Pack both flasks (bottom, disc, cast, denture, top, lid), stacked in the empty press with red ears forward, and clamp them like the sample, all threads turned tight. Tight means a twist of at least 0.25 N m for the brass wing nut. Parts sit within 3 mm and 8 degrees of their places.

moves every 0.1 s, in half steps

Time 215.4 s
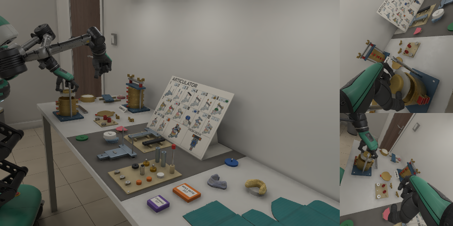C518 R422566554498600500498500600026t517518607i516576607m506544574r490540566l478539559e360542488 L366597602499599511401500486028t516482607i516423608m507455563r490457555l478458551e311524671

L494510496
L497506499
L500502500
L500500500
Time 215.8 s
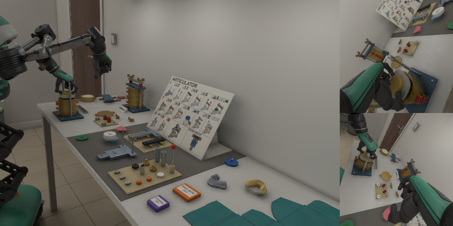C518 R422566554498600500498500600026t517518607i516576607m506544574r490540566l478539559e360542488 L366598602498599511401500485028t516482607i516423608m507455563r490457555l478458551e312525670

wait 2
L498500501500498500500
L498502501
L498504501497496499500
L498506501497496499500
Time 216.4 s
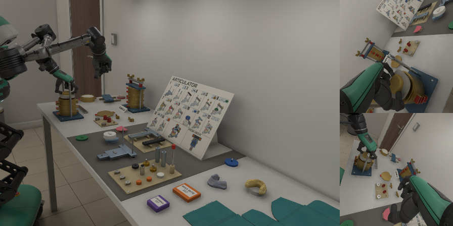C518 R422566554498600500498500600026t517518607i516576607m506544574r490540566l478539559e360542488 L365599602498599511401500484028t516482607i516423608m507455563r490457555l478458551e313525670

L498510501499496498500
L498514501
L497518499500498500500
L497520499
